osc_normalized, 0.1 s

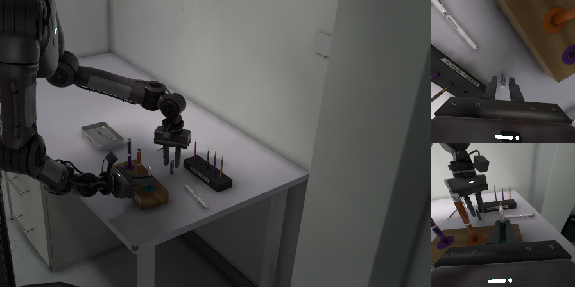R 374 30 75, 92 33 -21, 34 -94 0, 9. L 465 170 45, 0 0 -100, -90 43 0, 25. Base. Camera 204 -1387 998, 22 85 -48, 97 -22 6

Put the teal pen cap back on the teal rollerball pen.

[0.000, 0.000, 0.000, 0.000, 0.000, 0.000, 1.00, 0.000, 0.000, -0.027, 0.000, 0.000, 0.000, 0.54, 0.000, 0.000, 0.000]
